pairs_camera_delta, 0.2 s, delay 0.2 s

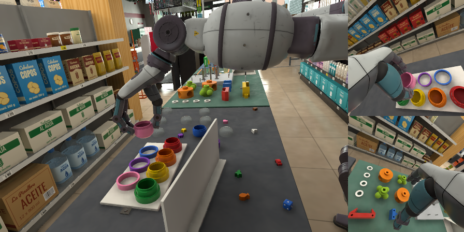R 281 -393 1310, 12 93 35, -80 -12 58, 119, tips 21 -14 152, 30 130 154, 6 130 155. L -89 24 632, 13 93 35, 99 -15 4, 49, tips 21 -22 153, 30 -91 155, 6 -91 154. Base. Camera 402, -12 -93 -35

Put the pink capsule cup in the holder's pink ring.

R: position x=-1 y=+1 z=+0 rotation rx=-0.1 ry=+0.0 rz=+0.0 thumb thumb_x=+0 thumb_y=+0 thumb_z=+0 | L: position x=-39 y=+54 z=-2 rotation rx=+1.6 ry=+9.2 rz=+4.0 grip=-14 thumb thumb_x=+1 thumb_y=-6 thumb_z=+0 index index_x=+0 index_y=+5 index_z=-1 middle middle_x=+0 middle_y=+2 middle_z=+0 | base forward=+0 left=+0 turn_left=+0.0
